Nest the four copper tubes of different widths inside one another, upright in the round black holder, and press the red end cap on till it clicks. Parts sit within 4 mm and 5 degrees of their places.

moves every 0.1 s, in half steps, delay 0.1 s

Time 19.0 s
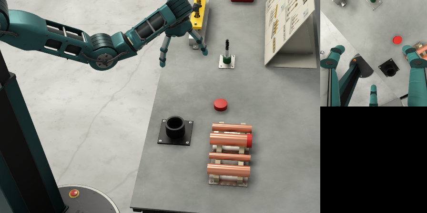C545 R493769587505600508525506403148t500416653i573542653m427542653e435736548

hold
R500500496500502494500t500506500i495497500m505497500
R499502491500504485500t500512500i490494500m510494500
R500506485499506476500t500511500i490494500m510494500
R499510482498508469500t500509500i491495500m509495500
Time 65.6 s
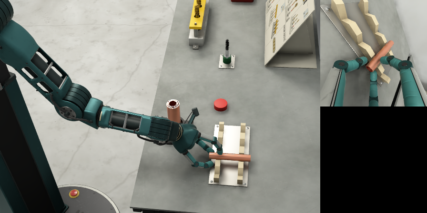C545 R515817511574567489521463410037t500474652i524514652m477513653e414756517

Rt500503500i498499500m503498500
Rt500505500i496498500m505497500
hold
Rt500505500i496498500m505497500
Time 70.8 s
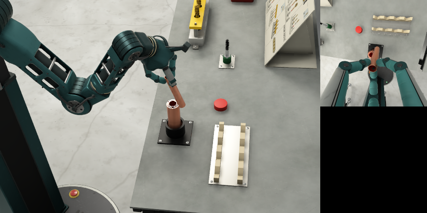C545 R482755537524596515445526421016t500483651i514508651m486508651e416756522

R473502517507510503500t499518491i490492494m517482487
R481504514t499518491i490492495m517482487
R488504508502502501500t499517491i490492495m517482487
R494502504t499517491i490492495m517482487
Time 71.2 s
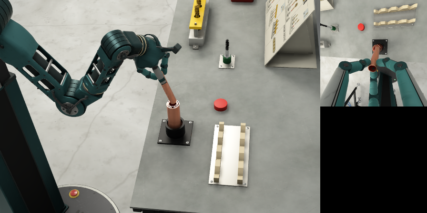C545 R477756541524595518439529426016t500483651i514508651m486508651e412758523

R497502501t499518491i490492494m517482487
Rt499518491i490492494m517482487
Rt499518491i490492494m517481487
Rt499517491i490492494m517481487
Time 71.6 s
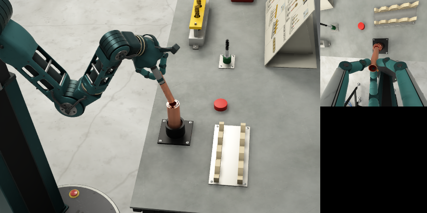C545 R476756541524595518439529427016t500483652i515508651m487508651e412758523

Rt499517491i490492494m517481487
Rt499517491i490492494m516481487
Rt499518491i490492494m516481487
Rt499518491i490492494m516481487
R506502502t499517491i490492494m516481487
R509506504t499517491i491492494m516481487
R508510506t499518490i491492494m516481486
R505512504t499518490i491492494m516481486
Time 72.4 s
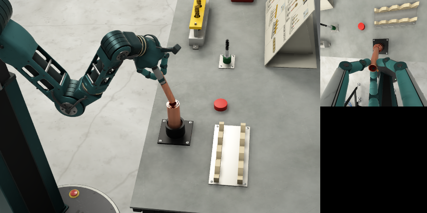C545 R477757542524595518439529427016t500483652i515508651m487508651e411758524

R502514501t499518491i491492495m516481487
R498512499t499517491i491492494m515481487
R493508497t499517491i490492494m515481487
R493506497501500503500t499517490i490492494m516481487
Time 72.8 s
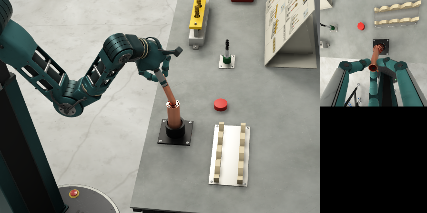C545 R478760542523595518439529427016t500483651i515509651m487508651e409759524

R506512500498500510500t499518490i491492494m516481487
R522516505495500517500t499517491i491492495m515481488
R519510506496500514500t499517491i490491494m515482487
Rt499517491i490491494m516481487
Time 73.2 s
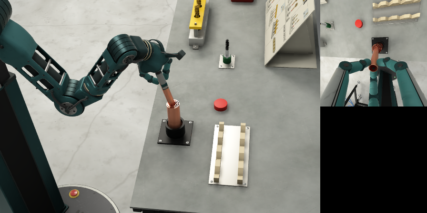C545 R479763542515597517437523426016t500483651i516509652m487507651e414757525

Rt499518490i489491494m515482488
Rt499518490i489490493m514482488
Rt499518490i489490493m514482488
Rt499517490i489490493m514482488
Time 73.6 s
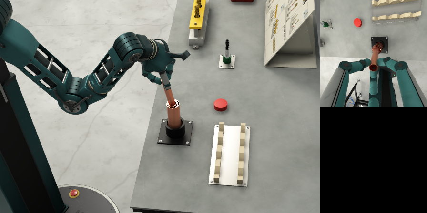C545 R480763542515598516436522426016t500484651i516509652m488507650e414757525

R507510503500500506500t499517490i489490493m514482488
R518530508497500516500t499518490i488489493m514483489
R525550508495500522500t499518491i487489493m514483489
R521570507494500519500t499517491i487489493m514483489
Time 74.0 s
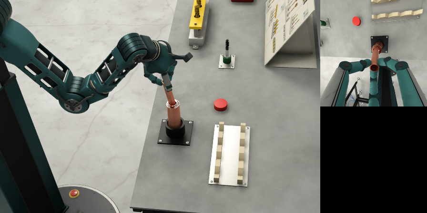C545 R482767543507599515435516426016t500485650i517510652m488507650e417755526

R514574504496500514500t499516491i486489492m514483488
R506564500499500508500t499516492i486489492m514483489
R503546499498500504500t499516491i486488492m514483489
R501530498t499516491i486488492m514483489
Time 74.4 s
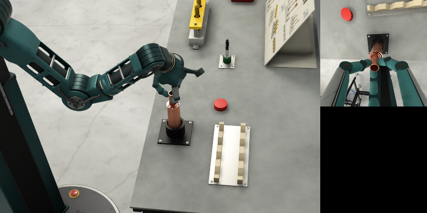C545 R484782544497599512434507425016t500485651i517510652m488507650e416756527

R500516500t499509496i493494496m508492495
Rt500500499i499500500m501500500
R500502500t500499500i501500500m499500500
Rt500499500i501501500m499501500
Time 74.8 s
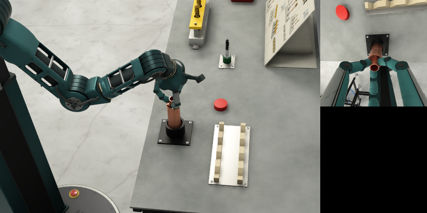C545 R484785544497599512434507425019t500483651i518510652m487508651e415757527

Rt500499499i502501499m499501499
Rt500498499i502501499m498501499
Rt500496500i502501500m496503500
Rt500495501m495503501
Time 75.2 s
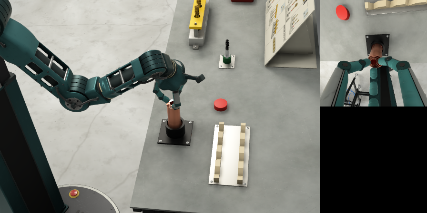C545 R484785544497599512434507425023t500481650i520512652m485509650e415757527

Rt500496502m495503502
hold
hold
R500490500t500493500i506503500m494504500
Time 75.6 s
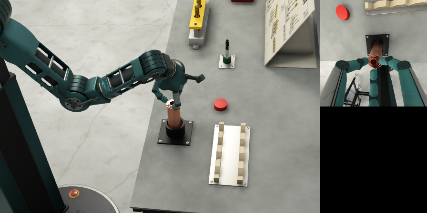C545 R484785544497599512434507425030t500477652i521512652m480512652e415757527

R502482505t500488500i510506500m489506500
R511484531495504496500t500487500i511506500m489506500
R523492559491508490500t500492500
R529510580489510489500
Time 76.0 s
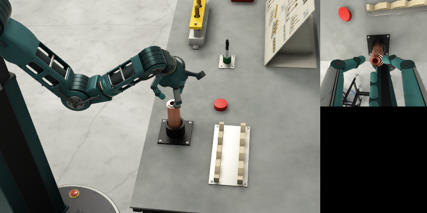C545 R486782548499600510432507427054t500464652i530517652m470517652e416756531

R531530587489510491500
R528546583492510494500
R528556577494508498500
R530558573495508502500
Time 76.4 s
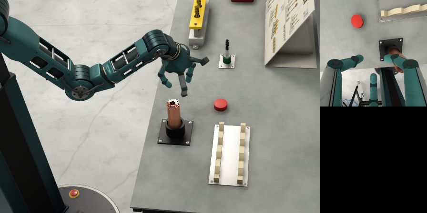C545 R493790566504600502427505431058t500463652i532519652m468519652e417754540

R529554575498508506500
R527546570500508504500
R523538558500506504500
R517528542
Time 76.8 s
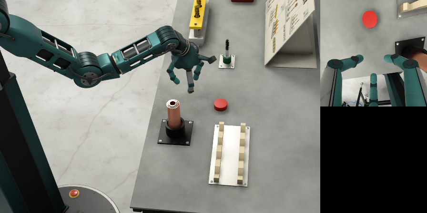C545 R499800581500600500424500435058t500463652i532519652m468519652e424747549

R511520526
R504510510
R501502503
hold
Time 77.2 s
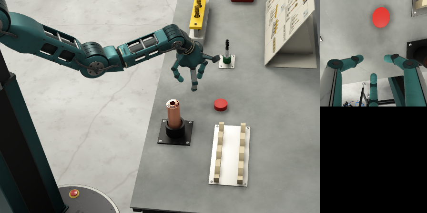C545 R501804586500600500423500436058t500463652i532519652m468519652e426745551

hold
B501500500
B509500500
B524500500
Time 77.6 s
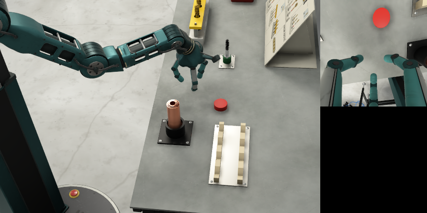C545 R501804586500600500423500436058t500463652i532519652m468519652e427745550

B539500500
B548500500
B550500500
B544500500
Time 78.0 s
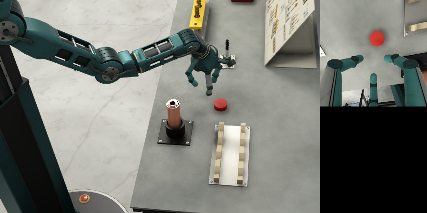C545 R519804575500600500423500436058t500463652i532519652m468519652e443745540

B531500500
B515500500
hold
hold
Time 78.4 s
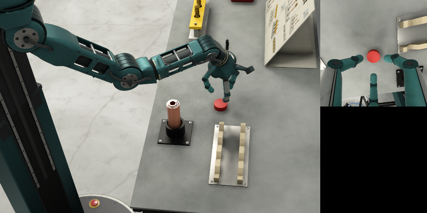C545 R526804571500600501423500436058t500463652i532519652m468519652e451745536

hold
hold
hold
R503504499
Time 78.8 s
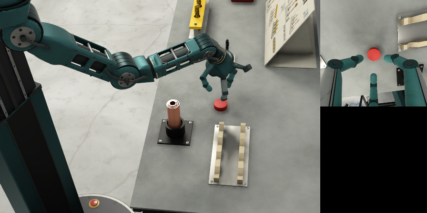C545 R526804571500600500423500436058t500463652i532519652m468519652e450745536

R497512501e500514500
R497522503e500528500
R497526501e500530500
R503516499e500516500
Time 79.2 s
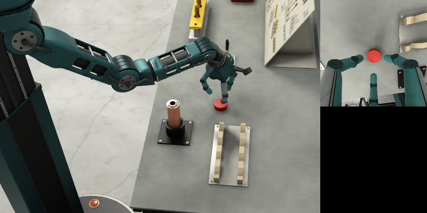C545 R525808572500600500423500436058t500463652i532519652m468519652e450749536

hold
hold
hold
hold
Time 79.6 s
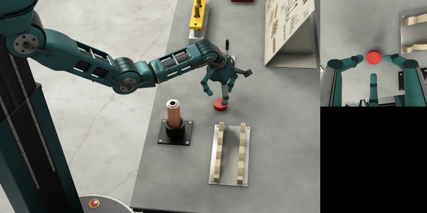C545 R526809571500600500423500436058t500463652i532519652m468519652e450750536

R498520499
R498540499
R499544497
R500536500
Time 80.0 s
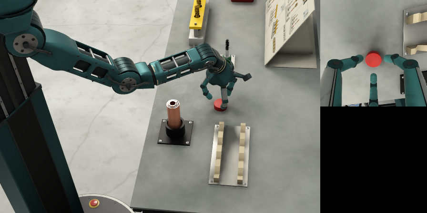C545 R525815571500600500423500436058t500463652i532519652m468519652e451750536

R500526500
R500516500
hold
hold
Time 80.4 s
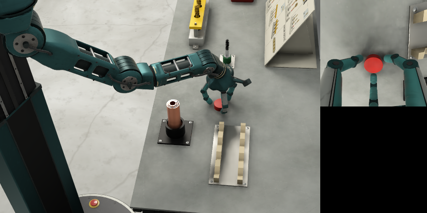C545 R525819571500600500423500436058t500463652i532519652m468519652e451749537

hold
Rt500502500i498499500m502499500
Rt500504500i496498500m504498500
Rt500504500m504498500
Rt500504500i496498500m504498500
Rt500504500i497498500m504498500
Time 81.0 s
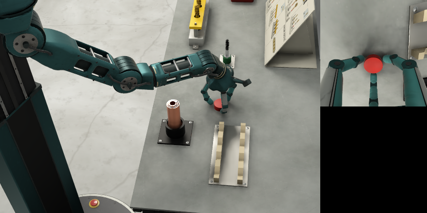C545 R525819571500600500423500436050t500466652i529517652m471517652e451749536

Rt500504500i497498500
Rt500506498i493496498m508496497
Rt500513495i484491493m517490492
Rt500517493i478487490m523487489
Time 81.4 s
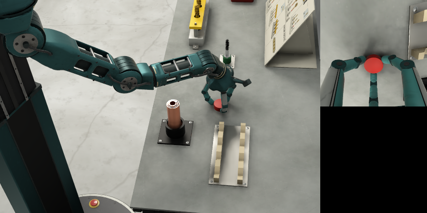C545 R525819571500600500423500436044t500470652i526515652m474515652e451749536

Rt500515494i481489491m520489491
Rt500514495i482490492m518489492
Rt500513495
Ri483490493m517490493
R498498499i484491493
R489480491497498503500m516491493
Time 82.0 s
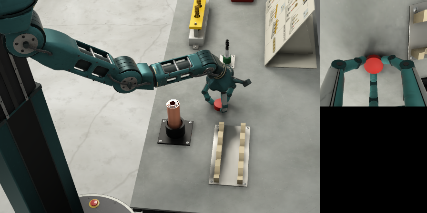C545 R525819571500600500423500436042t500471651i526515651m475514652e451749536

R477460484495494507500t500512496
R467438482494490508500
R459422483494490508500
R454418481495494507500
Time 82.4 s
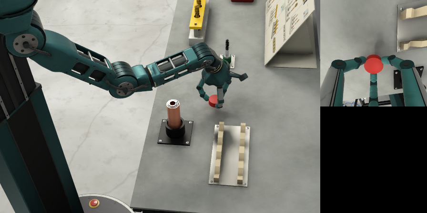C545 R518807568496600496427494432042t500471652i526515651m475514651e447754534

R448422478
R441428471500502500500
R436432466503506497500
R432440460504508495500
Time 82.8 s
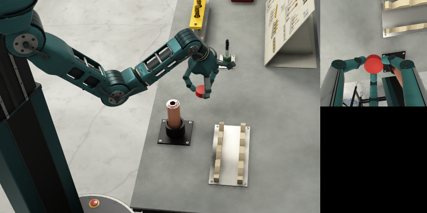C545 R506791562497600497427496432042t500471652i526515651m475514651e439760531

R430446455505510493500
R427454452503508497500
R427462452502504501500
R436472456
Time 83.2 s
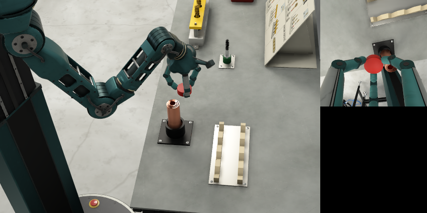C545 R491780552501600500423501436042t500471652i526515651m475514651e429766526

R445480461
R460492470
R475500481
R487502490
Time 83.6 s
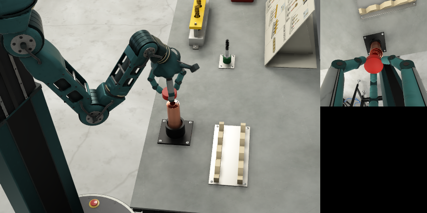C545 R482778545500600500423500436042t500471652i526515651m475514651e424769522

hold
hold
hold
R500500500
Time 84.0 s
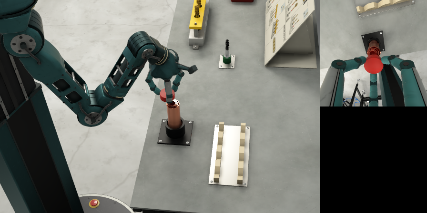C545 R481778545500600500423500436042t500471652i526515651m475514651e424769522

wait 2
R511514494
R524528490499500497500
R521528491
R510522496
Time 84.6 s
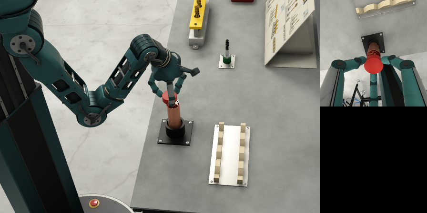C545 R484782544500600500423500436042t500471652i526515651m475514651e423769521

R503516499
R500514500i485491494m515491494
R500512500
R500512500
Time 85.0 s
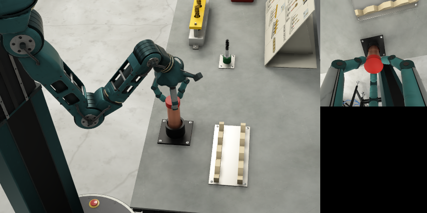C545 R485785543501600500423500436042t500471652i526515651m475514652e421770521

R500514500
R498514499
hold
hold
